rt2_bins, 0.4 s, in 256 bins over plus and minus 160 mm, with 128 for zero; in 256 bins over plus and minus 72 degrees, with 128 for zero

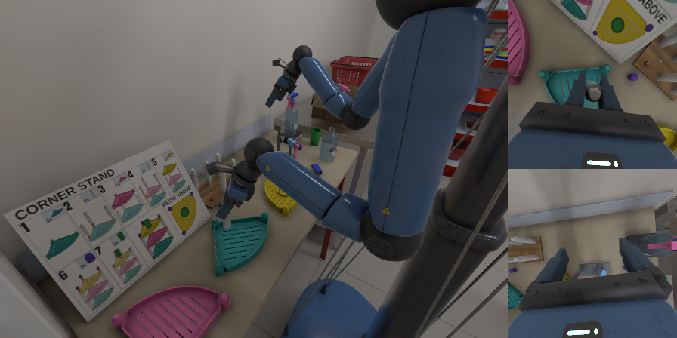R 582 -347 1125, 50 3 -86, 5 -100 0, 94. L 427 215 974, 41 22 -88, 49 -87 1, 26. Base. Camera 55 606 1460, 47 -70 -54, -83 -56 0

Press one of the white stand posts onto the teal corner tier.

0 128 128 128 128 128 128 0 95 169 128 128 128 150 255 128 128 128
